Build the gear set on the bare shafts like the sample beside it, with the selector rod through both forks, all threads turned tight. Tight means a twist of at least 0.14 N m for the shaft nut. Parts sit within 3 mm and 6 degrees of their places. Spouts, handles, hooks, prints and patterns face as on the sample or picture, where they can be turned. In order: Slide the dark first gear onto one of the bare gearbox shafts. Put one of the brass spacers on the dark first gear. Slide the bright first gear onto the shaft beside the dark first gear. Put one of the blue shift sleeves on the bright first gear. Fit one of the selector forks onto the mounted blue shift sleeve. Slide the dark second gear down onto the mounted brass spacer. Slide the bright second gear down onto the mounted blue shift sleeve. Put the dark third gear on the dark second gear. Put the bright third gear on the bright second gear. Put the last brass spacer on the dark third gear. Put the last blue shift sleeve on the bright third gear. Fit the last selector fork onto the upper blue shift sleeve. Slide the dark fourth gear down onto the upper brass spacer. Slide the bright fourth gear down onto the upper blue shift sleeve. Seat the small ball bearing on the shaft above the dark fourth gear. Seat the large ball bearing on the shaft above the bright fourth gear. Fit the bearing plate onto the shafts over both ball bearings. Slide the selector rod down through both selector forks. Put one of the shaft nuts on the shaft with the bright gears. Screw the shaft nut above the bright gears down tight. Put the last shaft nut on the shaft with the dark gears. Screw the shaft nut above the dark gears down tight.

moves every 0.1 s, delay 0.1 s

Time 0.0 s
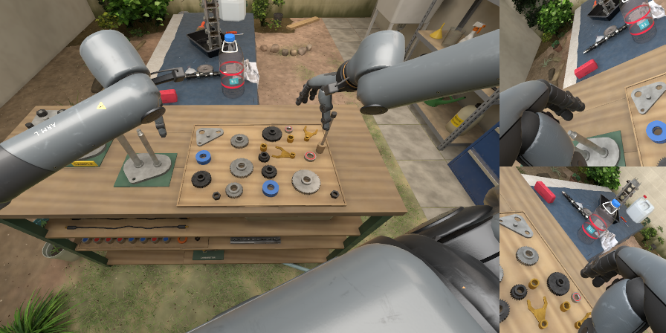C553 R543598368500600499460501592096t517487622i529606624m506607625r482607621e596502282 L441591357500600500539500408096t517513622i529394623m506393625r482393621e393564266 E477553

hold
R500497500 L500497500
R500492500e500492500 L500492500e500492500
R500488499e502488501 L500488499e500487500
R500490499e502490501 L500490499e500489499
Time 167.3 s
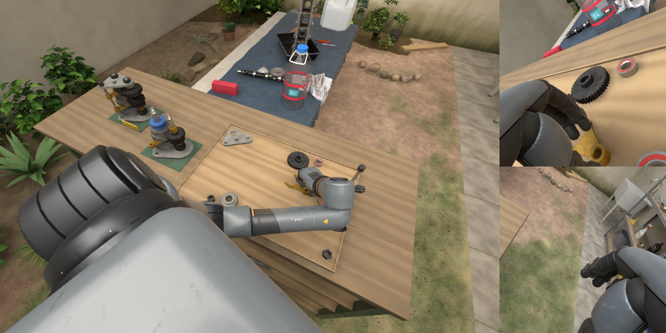C554 R642598246499600500568501573096t517487622i529606623m506607625r482607621e585502163 L551668350497599510529511405037t516480624i526427625m506427625r487460567e473619296 E543554

L499513500e499497506
L500508499
hold
L500501500t501500500
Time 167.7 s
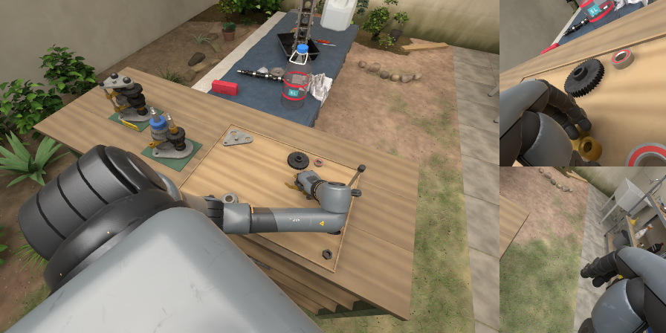C554 R642598246499600500568501573096t517487622i529606623m506607625r482607621e585502163 L551673349497599510529511405036t516479624i526427625m506427625r487460567e473618299 E543554

Lt501501500
hold
Lt501497500i500503500m500503500
L500501500t501491500i499508500m500508500
Lt501488500i499512500m500512500
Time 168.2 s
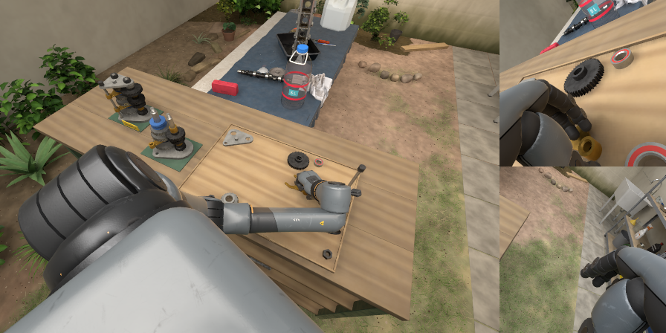C554 R642598246499600500568501573096t517487622i529606623m506607625r482607621e585502163 L551673349497599510529510405034t516479624i526428625m506428625r487460567e473618299 E543554

L500501500500500500500t500498500i500501500m500501500
Lt501491497i500504498m500504498r500500498
Lt502482494i499507497m500506497r500500497
L500498501t503474491i499514496m500513495
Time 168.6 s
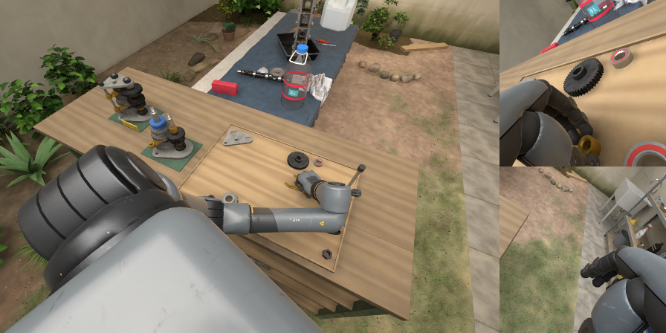C554 R642598246499600500568501573096t517487622i529606623m506607625r482607621e585502163 L551673349497599510529510405018t517470623i525435624m506435624r487460566e473618299 E543554

L500488501m500510497r500500497
L499477502500501500500t502479493i499515496r500500497
L494471511500506500500m500507497
L487469521500511500500t502482494i499513496m500506497r500500497
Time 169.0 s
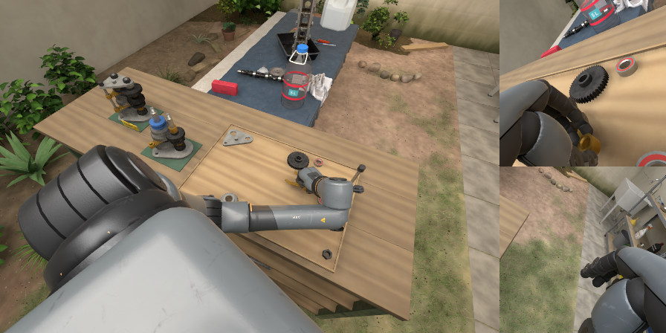C554 R642598246499600500568501573096t517487622i529606623m506607625r482607621e585502163 L551666350497599510527510404013t517467623i525435625m506439623r487460562e471618299 E543554

L477474528500515500500t503479492i499514495m500507496e463493519
L467483532500518500500m500507497r500499497e452490519
L459492528500518500500e444487512
L454499520500518500500t504479492r500499498e440484505
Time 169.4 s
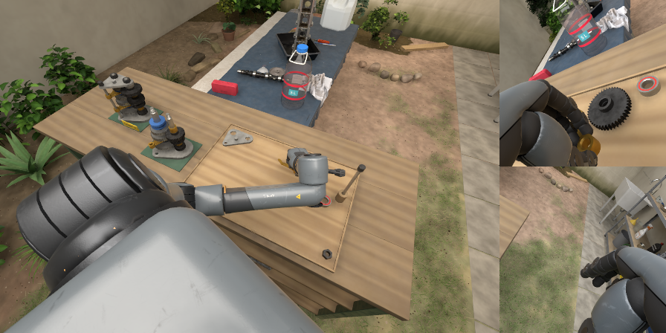C554 R642598245499600500568501573096t517487622i529606623m506607625r482607621e585502163 L539657363500599510503510401013t516467623i525435624m506439623r487459559e456615306 E543554

L452508510500518500500e438481498
L455516501500517499500e443479493
L467522497500514499500r500499499
L480525496500510500500
